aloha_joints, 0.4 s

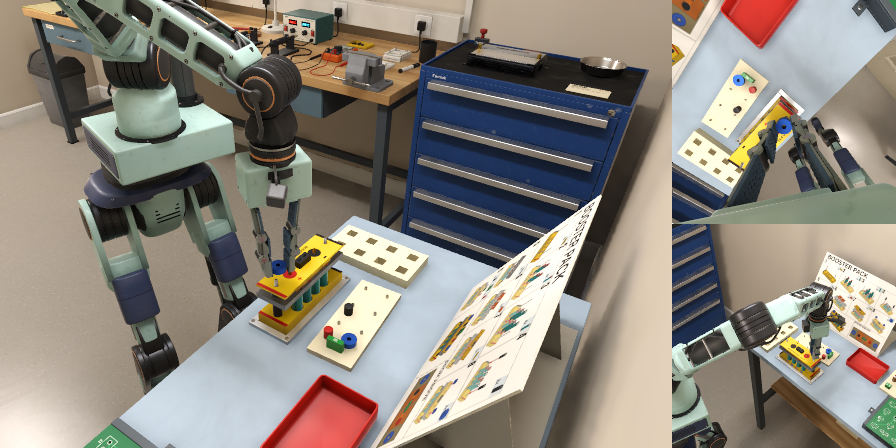R joints 42 47 60 96 -46 63 -133, 545 -17 993, 0 0 -100, -27 -96 0, 24. Torso joints 403. Base. Camera 1076 -355 1488, -63 54 -56, 64 77 3
[0.732, 0.829, 1.040, 1.684, -0.795, 1.108, -2.322, 0.17, 0.403, 0.000, 0.000, 0.000]

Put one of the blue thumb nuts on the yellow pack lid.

[0.743, 0.847, 1.042, 1.695, -0.818, 1.098, -2.401, 0.10, 0.403, 0.000, 0.000, 0.000]
